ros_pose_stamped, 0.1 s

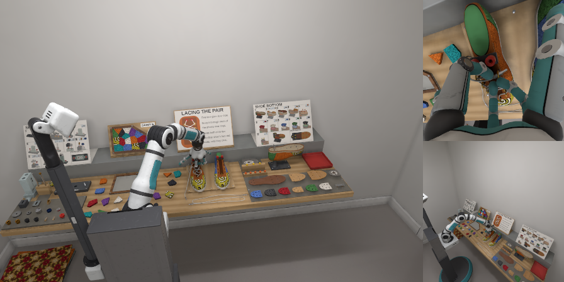R 643 -287 124, 23 6 -97, -90 -36 -24, 12, tips 0 -14 133, 109 -36 132, 8 12 132, -9 11 132, -110 -36 131. Base. Camera -833 -279 1203, 85 -6 -53, -10 -99 -5
pose: {position: {x: 0.6427, y: -0.2867, z: 0.1245}, orientation: {x: -0.822, y: 0.557, z: -0.078, w: 0.091}}
gripper: {position: 0.0122}
thumb: {thumb_x: 0.0000, thumb_y: -0.0143, thumb_z: 0.1326}
index: {index_x: 0.1094, index_y: -0.0356, index_z: 0.1323}
middle: {middle_x: 0.0077, middle_y: 0.0116, middle_z: 0.1323}
ring: {ring_x: -0.0085, ring_y: 0.0112, ring_z: 0.1322}
little: {little_x: -0.1100, little_y: -0.0356, little_z: 0.1313}
base: {forward: 0.0000, left: 0.0000, turn_left: 0.000}

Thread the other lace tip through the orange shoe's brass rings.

pose: {position: {x: 0.6428, y: -0.2879, z: 0.1314}, orientation: {x: -0.822, y: 0.556, z: -0.076, w: 0.096}}
gripper: {position: 0.0137}
thumb: {thumb_x: 0.0000, thumb_y: -0.0148, thumb_z: 0.1327}
index: {index_x: 0.1126, index_y: -0.0367, index_z: 0.1297}
middle: {middle_x: 0.0081, middle_y: 0.0113, middle_z: 0.1326}
ring: {ring_x: -0.0085, ring_y: 0.0113, ring_z: 0.1326}
little: {little_x: -0.1126, little_y: -0.0364, little_z: 0.1293}
base: {forward: 0.0000, left: 0.0001, turn_left: 0.000}
